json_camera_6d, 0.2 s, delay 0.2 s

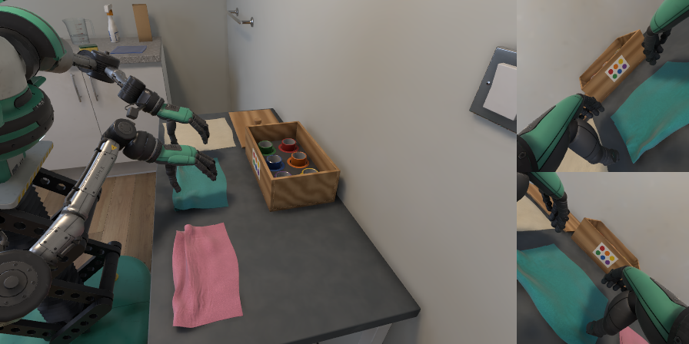R -170 21 794, 22 77 60, 88 -42 22, 77, tips 15 0 125, 21 93 126, 4 93 125, -13 93 122, -27 92 108. L -212 -93 947, 22 77 60, -98 20 9, 77, tips 15 -1 124, 21 -93 126, 4 -92 126, -13 -93 122, -28 -94 107. Base. Camera 1312, 2 -82 -56
{"right": {"position": [-0.170, 0.021, 0.794], "rotation": [-0.425, -0.473, 0.772, 0.878, -0.424, 0.223], "gripper": 0.077, "thumb": [0.015, 0.000, 0.125], "index": [0.021, 0.093, 0.126], "middle": [0.004, 0.093, 0.125], "ring": [-0.013, 0.093, 0.122], "little": [-0.027, 0.092, 0.108]}, "left": {"position": [-0.212, -0.093, 0.947], "rotation": [0.049, 0.609, -0.791, -0.975, 0.201, 0.095], "gripper": 0.077, "thumb": [0.015, -0.001, 0.124], "index": [0.021, -0.093, 0.126], "middle": [0.004, -0.092, 0.126], "ring": [-0.013, -0.093, 0.122], "little": [-0.028, -0.094, 0.107]}, "base": [0.000, 0.000, 0.000]}

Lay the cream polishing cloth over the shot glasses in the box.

{"right": {"position": [-0.157, -0.022, 0.846], "rotation": [-0.429, -0.490, 0.759, 0.897, -0.331, 0.294], "gripper": 0.077, "thumb": [0.015, 0.000, 0.125], "index": [0.021, 0.092, 0.126], "middle": [0.004, 0.092, 0.125], "ring": [-0.013, 0.093, 0.122], "little": [-0.027, 0.095, 0.107]}, "left": {"position": [-0.201, -0.134, 1.000], "rotation": [0.044, 0.591, -0.805, -0.992, 0.119, 0.033], "gripper": 0.076, "thumb": [0.015, -0.001, 0.124], "index": [0.021, -0.092, 0.125], "middle": [0.004, -0.092, 0.126], "ring": [-0.013, -0.094, 0.122], "little": [-0.028, -0.095, 0.107]}, "base": [0.000, 0.000, 0.000]}
